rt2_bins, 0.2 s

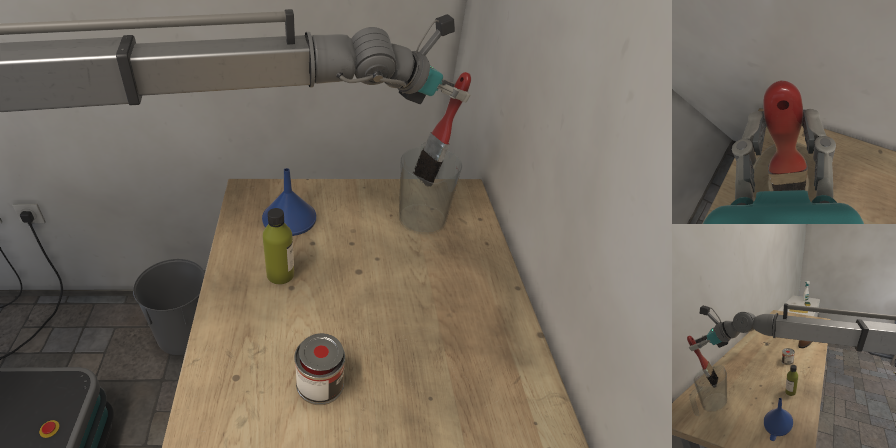R 1164 213 287, 83 32 -46, 37 -93 2, 30. Camera 925 -651 702, 2 76 -64, 100 -2 1

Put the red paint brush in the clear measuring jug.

0 128 128 113 128 128 128 255
